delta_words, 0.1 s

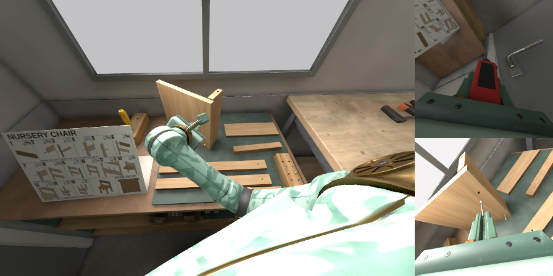R -43 365 356, 24 53 81, 76 42 -50, 6. L -811 207 29, -19 96 19, -68 1 -74, 42. Base. Head -27 50. Camera 612, 0 77 64, 100 0 0

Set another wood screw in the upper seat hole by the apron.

R right 3 up 3 away 5 tipaway 0 close 1 L right 1 up 1 close 10 B500500500
